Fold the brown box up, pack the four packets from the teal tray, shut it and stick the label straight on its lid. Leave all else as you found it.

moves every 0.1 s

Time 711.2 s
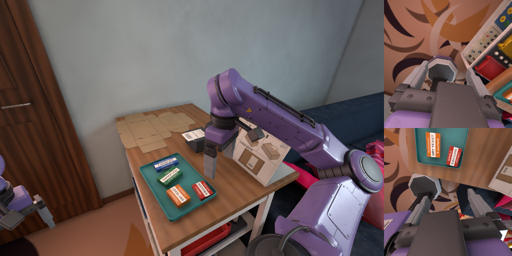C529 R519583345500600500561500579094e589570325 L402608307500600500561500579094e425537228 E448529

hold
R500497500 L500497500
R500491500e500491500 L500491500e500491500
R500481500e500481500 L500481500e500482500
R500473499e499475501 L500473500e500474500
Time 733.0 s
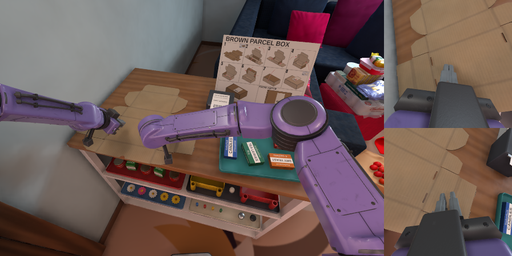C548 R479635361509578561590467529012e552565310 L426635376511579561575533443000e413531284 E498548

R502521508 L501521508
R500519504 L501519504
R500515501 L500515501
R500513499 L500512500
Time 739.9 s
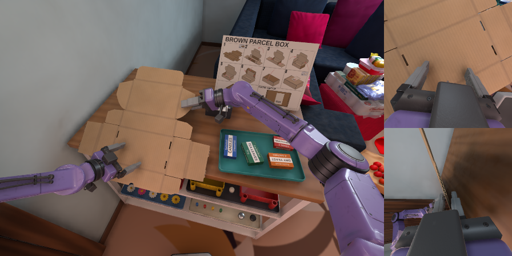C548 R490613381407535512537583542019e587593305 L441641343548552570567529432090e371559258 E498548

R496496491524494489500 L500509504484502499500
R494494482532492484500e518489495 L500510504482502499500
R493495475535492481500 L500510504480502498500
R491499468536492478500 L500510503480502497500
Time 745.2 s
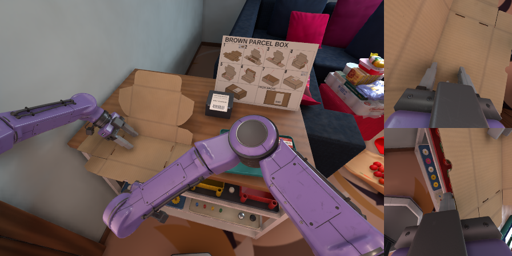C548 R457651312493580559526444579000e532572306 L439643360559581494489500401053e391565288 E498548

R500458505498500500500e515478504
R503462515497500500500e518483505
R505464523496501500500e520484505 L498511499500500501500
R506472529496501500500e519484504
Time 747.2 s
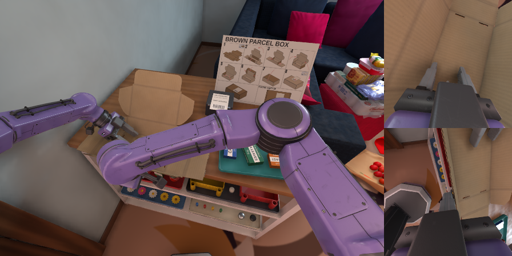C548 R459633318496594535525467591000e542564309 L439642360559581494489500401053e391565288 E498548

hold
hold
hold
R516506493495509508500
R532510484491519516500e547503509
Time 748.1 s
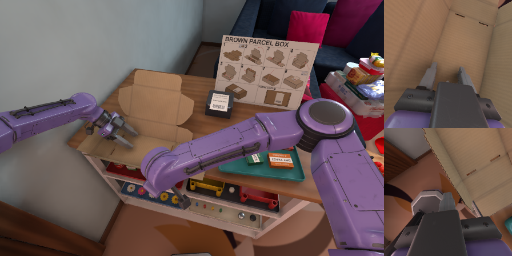C548 R476637310479595525561493579000e568567311 L439642359559581494489500401053e391565288 E498548

R537499514490519516500 Le499505501
R525490529493510508500
R508486541496503502500
R495487545496500500500
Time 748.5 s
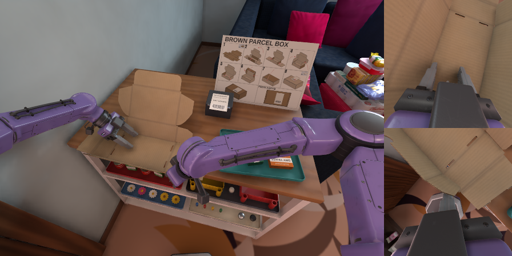C548 R486636316469593521573509567000e585570308 L439643360558581494489500401053e390565288 E498548

R486492543496500501500
R480496538496500501500e482506506
R472500530496500501500e474508508
R465503523497500501500e465509509
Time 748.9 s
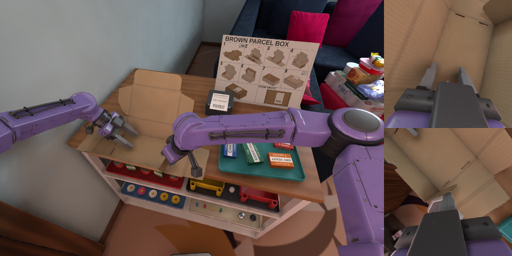C548 R480632331468594515573514567000e579571309 L439642360559581494489500401053e391565288 E498548

R461506513497500501500e463508508
R466507505498500501500
R496499501498500501500
R528491501e531494494
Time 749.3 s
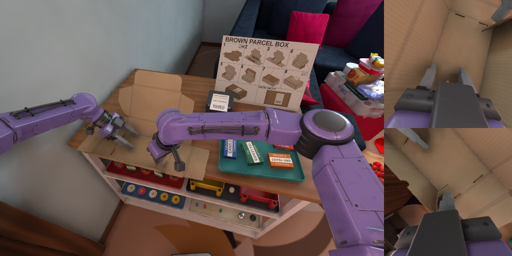C548 R470635333468594512573517567000e570573311 L440643359559581494489500401053e391565288 E498548

R548490494e548494490
R548497487e549498487
R543507501501500500500e541505487
R541515526502500501500e535511487
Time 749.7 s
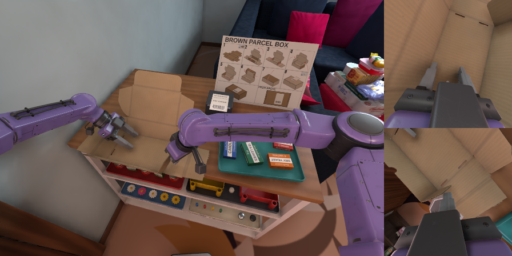C548 R485632331466593513573517567000e585572308 L439643360559581494489500401053e391565288 E498548

R542518547502500501500e530514488
R541519553502500502500e525517488
R539517552502500502500e519517490
R534515551503500502500e512515493
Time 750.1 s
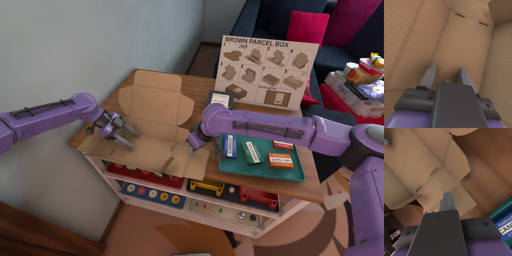C548 R500638347464592515572517567000e595578304 L439643359559581494489500401053e391565288 E498548

R524513550503500501500e504511497
R512509548503500502500e492508504
R491503543503500502500e478505511
R475495536504500502500e470503514
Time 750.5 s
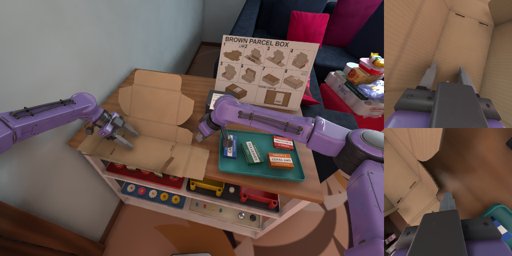C548 R506641363462591518572516568000e593581304 L439642359559581494489500401053e391565288 E498548

R471484513504500501500e479495510
R477476489504500500500e495488503
R481476473504500499500e503484500
R477483471505500499500e502486499
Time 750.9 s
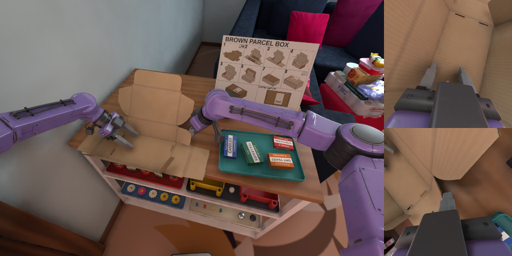C548 R499636364461590522571514569000e589578306 L439643359559581494489500401053e391565288 E498548

R470491474505500499500e490489505
R461495478505500499500e481493508
R456499487504500499500
R455502498504500498500
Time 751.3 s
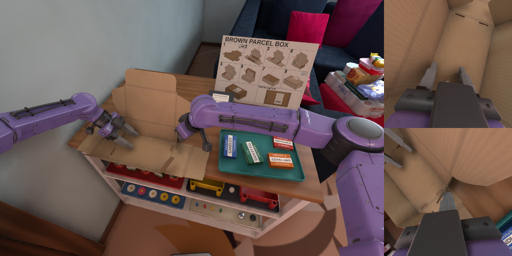C548 R486631355463589528572508569000e584575308 L439643360559581494489500401053e391565288 E498548

R459507509504500498500
R469508512504500499500
R496499503e497501501
R525489491e529496493
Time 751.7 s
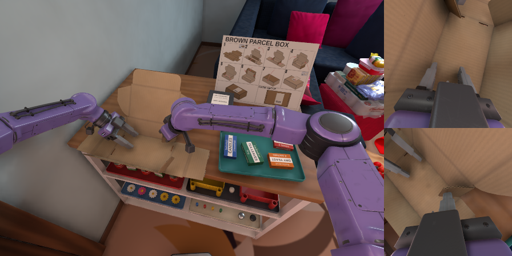C548 R476633357465588532572504569000e574575311 L440643359559581494489500401053e391565288 E498548

R546489489e549496487
R551498495e547500485
R537504502
hold
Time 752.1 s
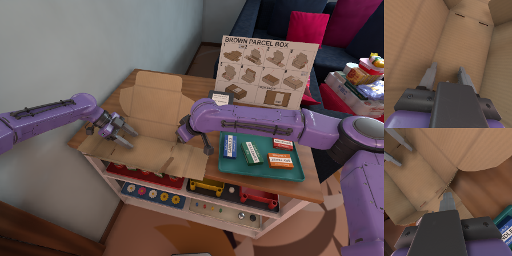C548 R491631354464587533572504569000e589574306 L439643360559581494489500401053e391565288 E498548

hold
hold
hold
R500508477503510501500
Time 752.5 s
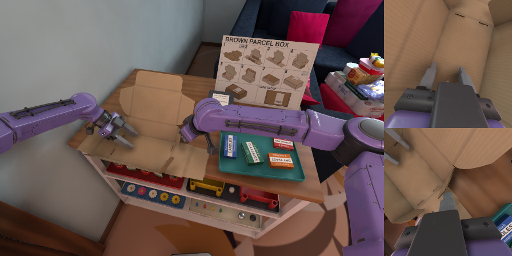C548 R493631354464588532572504569000e590574306 L439643359559581494489500401053e391565288 E498548

R501514452506521503500e509497496
R502520431508529504500e502500499
R502521429509531505500e490508505
R503523432509531505500e475510510
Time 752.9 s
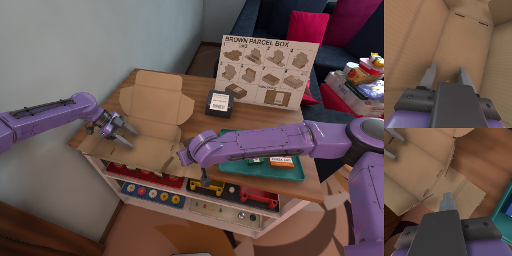C548 R493636335472583549588502547000e591574306 L439643360559581494489500401053e391565288 E498548

R504527437510531505500e461518514
R508530450510531505500
R510532465510531505500
R515529492510531505500
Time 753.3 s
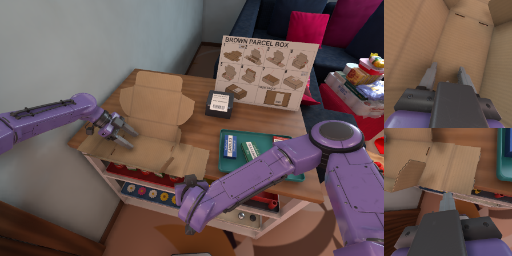C548 R496646315488575565599505512000e577581310 L439643360559581494489500401053e391565288 E498548

R518522515509529505500e487537497
R517500521506521504500e507528494
R512477515e515511495
R505460509499502502500
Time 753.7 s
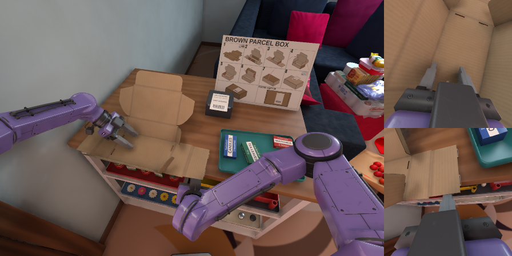C548 R502647319503569572598511485000e576590309 L439643359559581494489500401053e391565288 E498548

R500457510497499502500
R493456513496498502500
R484454514496498502500e500475503
R472454515496498502500e486477505
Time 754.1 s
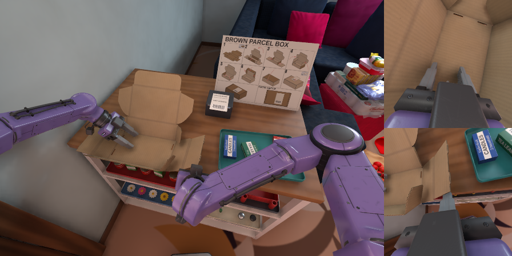C548 R500632322500572570598513486000e579581309 L439643360559581494490501401052e391565288 E498548

R462457515497499502500e475481507
R454464515498499502500e464484507
R450472515499499502500e458489505
R452481513500498502500e460495504
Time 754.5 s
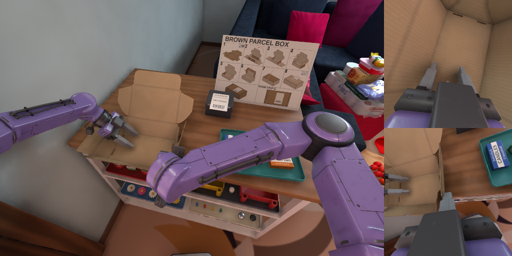C548 R486618326498574567598515487000e568575311 L439643360559581494490500401052e391565288 E498548

R460486510499498502500e467498502
R479477500492500502500e486489500 Le500502500
R496466494482502502500e500480499
R499468500471503502500e502483499
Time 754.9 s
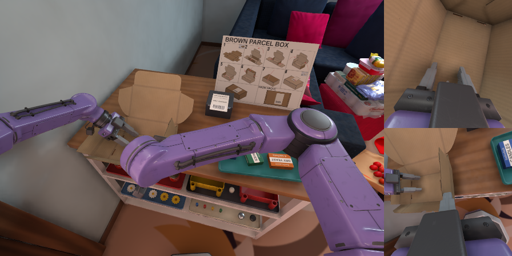C548 R477611327497579561598516485000e561571312 L440643360559580494490500401052e391565288 E498548

R490484514466503501517e491498500
R482517528472503499500e479519501
R479545536483503497525e474534499
R481564539493502496500e472542497
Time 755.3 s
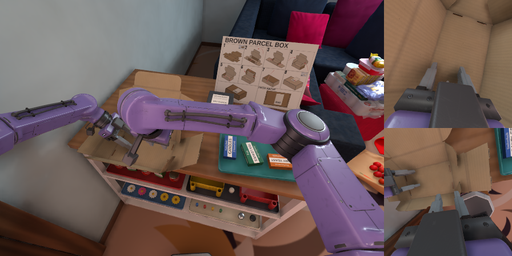C548 R473612334499595532597509477035e556575312 L440643360559581494490501401052e391565288 E498548

R482569541497502495517e470539494
R482569541498501495500e467535491
R483566539498501496500e464530489
R488552527499500497500e473523490
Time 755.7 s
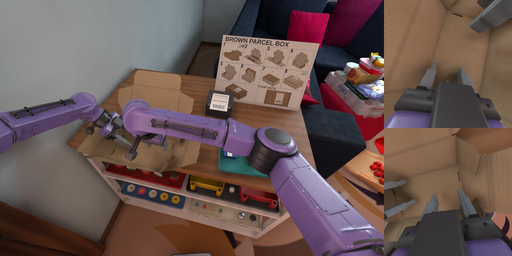C548 R468632346505596527597502475052e544587309 L439642360559581494490500401052e391565288 E498548

R494536515e487516493
R498523505e497511497
R499518502
hold
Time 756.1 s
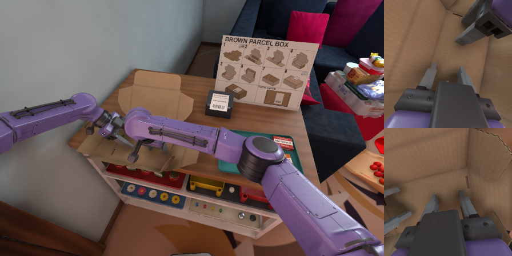C548 R465644351507596527597500475052e540591307 L439642360559581494490501401052e391565288 E498548

hold
hold
L497499501499499501500
L493487507499495501483
L481478524496484499500
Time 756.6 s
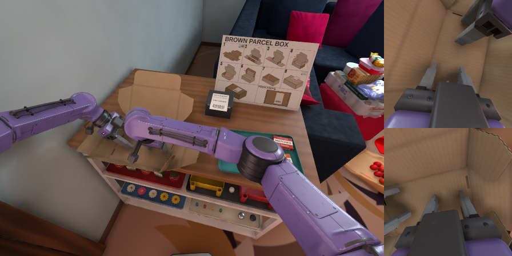C548 R465643351507596527597500475052e540591307 L439641360558581494491500400044e391564288 E498548

L467473542493473496473
L458476553490465494500
L458479556490462493483
L461483555490461493500
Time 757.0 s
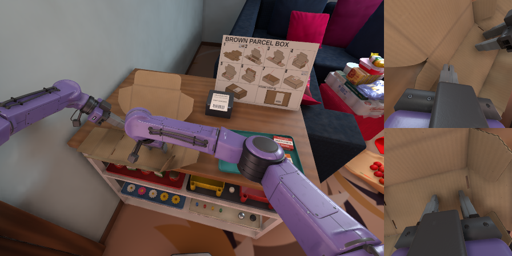C548 R466643351507596527597500475052e540591307 L427632375562578509526490404000e394565291 E498548

L466488553490461493500
L473500548489461494500
L481513541489461494500
L490531529489461494500
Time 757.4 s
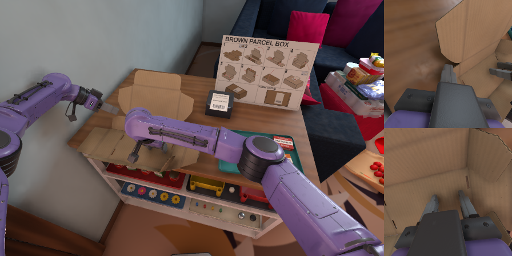C548 R466643351507596527597500475052e540591307 L417630391560576527565475428000e402571296 E498548

L496541516491462494500
L492531490493473496500
L486509468
L491487452
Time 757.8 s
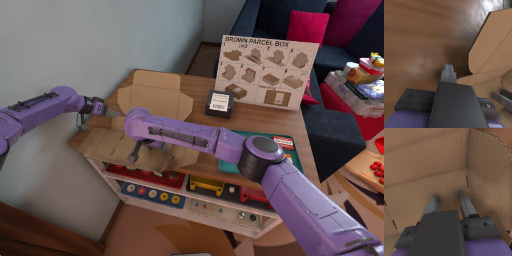C548 R465644350506596527597500476052e540591307 L415638391552575541584466457000e395567291 E498548

R500512502500501500500 L504482447e460460453
L520485451499501500500
L532490461
L537496473
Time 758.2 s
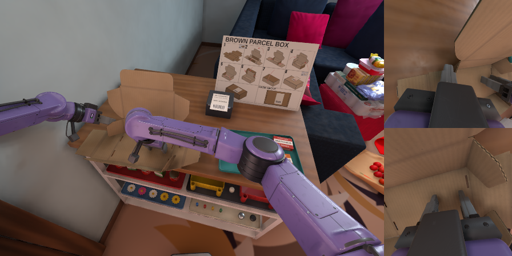C548 R466644351507596527597500476052e540591308 L419631375551575541584466458000e384554277 E498548

L538502482
L537509491
L531511498
L504502502
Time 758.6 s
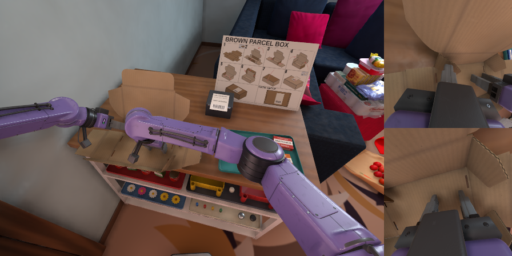C548 R465644351507596527597500476052e540591307 L431632370551575541584466458000e385550277 E498548

L473489503
L453487510
L449497513499500500500
L454509495495500502500
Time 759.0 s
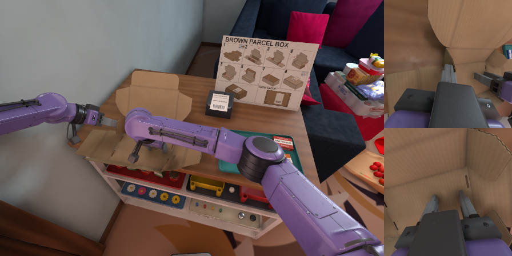C548 R466644351507596527597500476052e540591308 L422629371552575541584466457000e383552275 E498548

L456516468490499504500
L458518446487499505500
L458518439486499506500
L462519440485499506500
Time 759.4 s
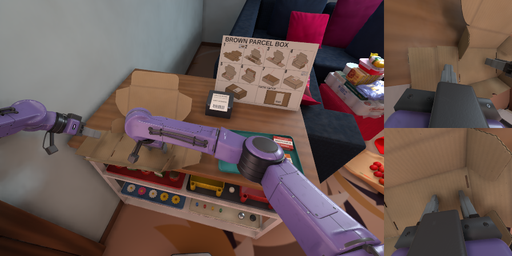C548 R465644351507596527597500476052e540591307 L407633360548581533586465462000e378551266 E498548

L466519442485499506500
L475517445484499506500
L486515450485499506500
L506511461484499506500e508481496
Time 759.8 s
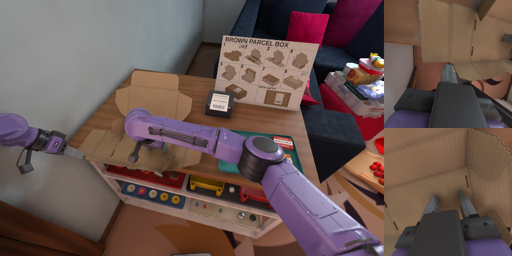C548 R465644351507596527597500476052e540591307 L396639337541590518589465470000e375547257 E498548

L521507475485499506500
L523495499488500505500
L517485521492500503500
L516479535495500501500
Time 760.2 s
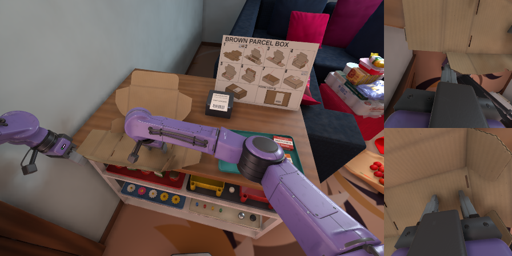C548 R465643351507596527597500476052e540591307 L402638333535594505591467475000e381540261 E498548

L522480536496500500500
L533485531497500500500
L539490524497500500500
L540497515497500501500
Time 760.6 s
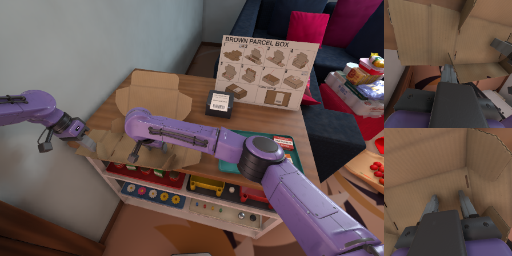C548 R465643351507596527597500476052e540591307 L412632344535594501591467477000e389538272 E498548

L538502507496500501500
L533506498496500500500
L526507494497500500500
L502500501
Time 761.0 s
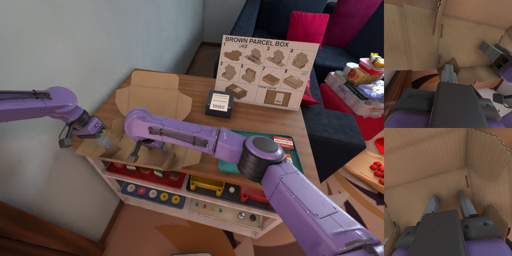C548 R465644351507596527597500476052e540591307 L423632344534594497592467478000e395535277 E498548

L480491511
L474489514
L483494509
L495500504
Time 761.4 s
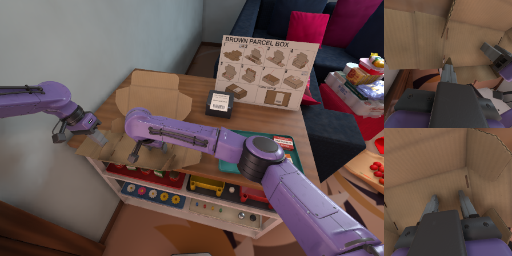C548 R466644351507596527597500476052e540591307 L419629346534594497592467478000e394536276 E498548

L499502502499500500500
hold
L499502502
hold
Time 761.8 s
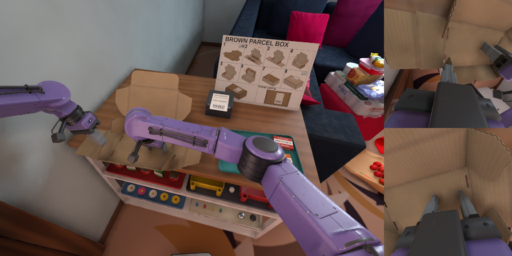C548 R465644351507596527597500476052e540591307 L419629346533594496592466478000e394536276 E498548

L496502502
L482504502
L469507501
L470507500499500499500
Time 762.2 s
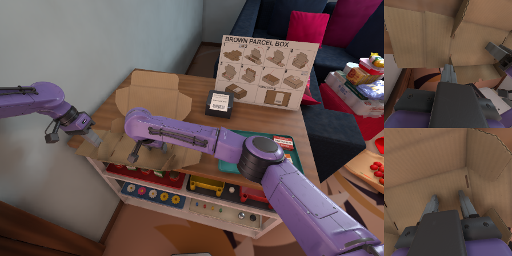C548 R465643351507596527597500476052e540591307 L412630346534594496592466478000e392537276 E498548

hold
hold
hold
hold
hold
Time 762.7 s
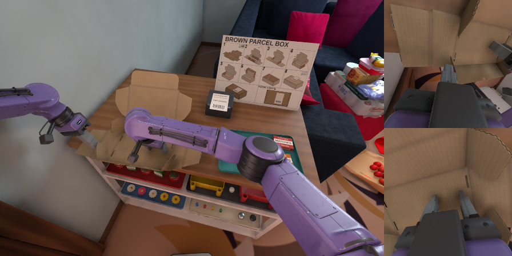C548 R465644351507596527597500476052e540591307 L410631346534594495591466478000e391539275 E498548

L499502503
L498503505
hold
hold
hold
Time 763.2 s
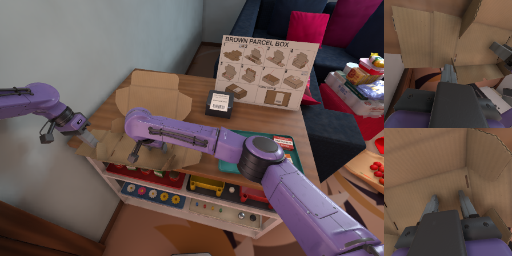C548 R465644351507596527597500476052e540591307 L410631346534594495591466478000e391539276 E498548

hold
L487514491511498501500e479500474
L475526480522496501500e463502450
L467536472531495501500e453509432
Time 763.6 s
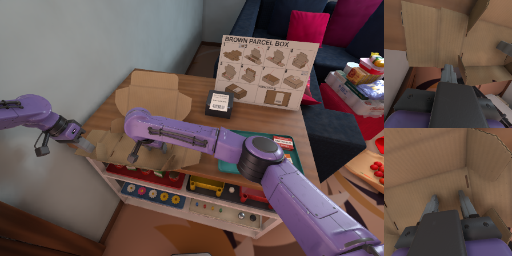C548 R465644350506596527597500475052e540591307 L404636342533594511593470476000e385539269 E498548

L468537475533495501500
L472536486533495501500
L476534498532495502500
L479528515532494502500
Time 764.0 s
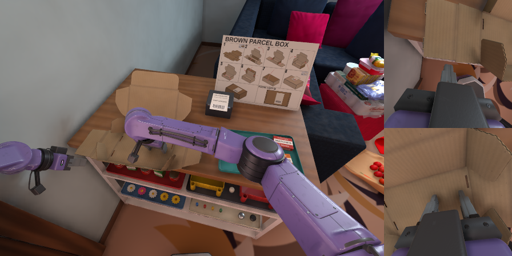C548 R465644351507596527597500476052e540591307 L396646337531584544594480472000e372548248 E498548

L481520527530494502500
L486499526521496501500
L490479517511498500500e498502489
L495464511502500500500e507471499
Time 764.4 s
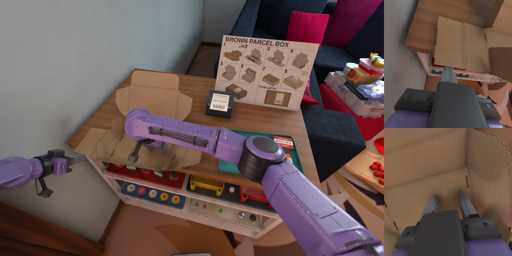C548 R466644351507596527597500475052e541591307 L391646344527568568595490472000e368560241 E498548

L499460510497501500500e513459508
L506458510494501500500e518453510
L514454508494501499500e524449511
L525453504494501499500e533442512
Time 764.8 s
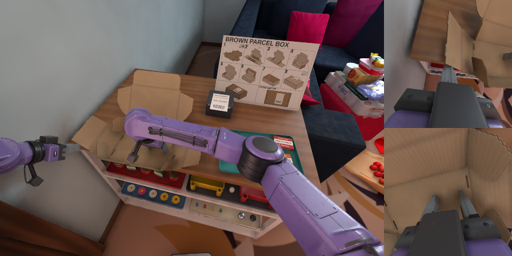C548 R466644351507596527597500474052e540591307 L393633345528572564595488472000e373545243 E498548

L536455500495501499500e544436515
L544462497497501499500e551439515
L550470495498501498500e554446514
L549480495499502498500e547460511
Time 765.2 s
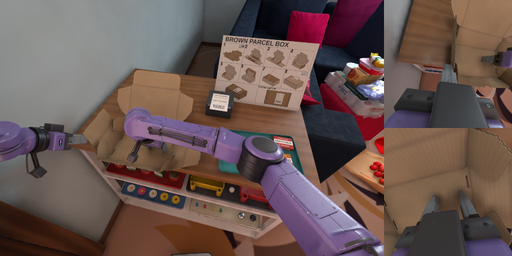C548 R465644351507596527597500474052e540591307 L409618343529574561595486471000e389524248 E498548

L544488494499502498500e539471509
L525484494495501500500e553468510
L504473494488499503500e577463511
L493466498480498507500e599466519
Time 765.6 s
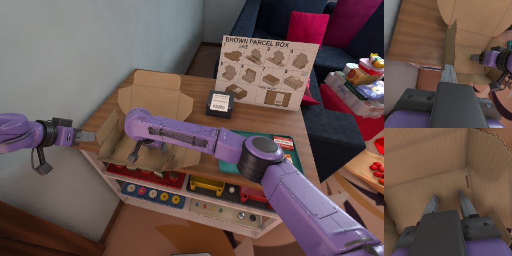C548 R466644351507596527597500474052e540591307 L417611341529579555595485472000e408511251 E498548

L504475505472497511500e609484534
L515490512470502514500
L515505517477516515500
L506513519486530513500
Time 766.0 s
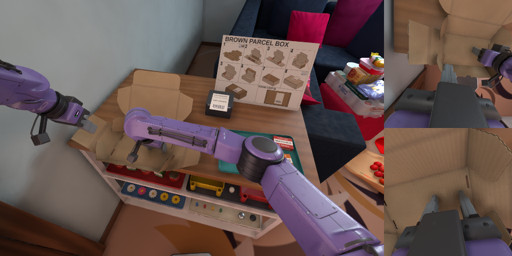C548 R465644351507596527597501474052e539591307 L420606344517595526594492468000e438509263 E498548

L497516519492539509500
L496516519494542508500e485519532
L497516520495543508500e487520531
L498516520495543508531e491521529
